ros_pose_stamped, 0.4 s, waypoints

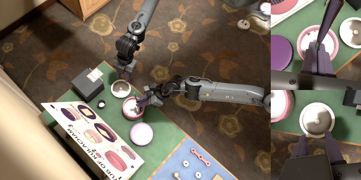R 366 -126 106, 20 7 -98, 34 -94 0, 36. L 406 21 99, 52 -40 -75, -71 -70 -12, 6. Base. Camera 700 254 1109, -30 -27 -92, -70 72 2
right_pose: {position: {x: 0.3662, y: -0.1264, z: 0.1059}, orientation: {x: -0.979, y: -0.172, z: -0.104, w: 0.017}}
right_gripper: {position: 0.0359}
left_pose: {position: {x: 0.4063, y: 0.0213, z: 0.0986}, orientation: {x: 0.856, y: -0.380, z: 0.340, w: 0.082}}
left_gripper: {position: 0.0058}
base: {forward: 0.0000, left: 0.0000, turn_left: 0.000}

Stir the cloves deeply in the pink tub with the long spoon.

right_pose: {position: {x: 0.3663, y: -0.1267, z: 0.1060}, orientation: {x: -0.979, y: -0.172, z: -0.104, w: 0.017}}
left_pose: {position: {x: 0.4164, y: -0.0029, z: 0.0973}, orientation: {x: 0.860, y: -0.307, z: 0.317, w: 0.255}}
left_gripper: {position: 0.0003}
base: {forward: -0.0002, left: 0.0001, turn_left: 0.000}
